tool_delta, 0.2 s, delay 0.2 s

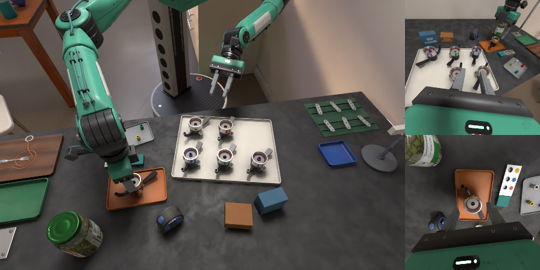R -207 564 288, 0 100 -1, -37 1 93, 66. L 55 508 574, -31 48 -82, -93 0 36, 34. Camera 655, 0 79 61, 100 0 0

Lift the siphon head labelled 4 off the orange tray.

R500500503500500500500 L500500500
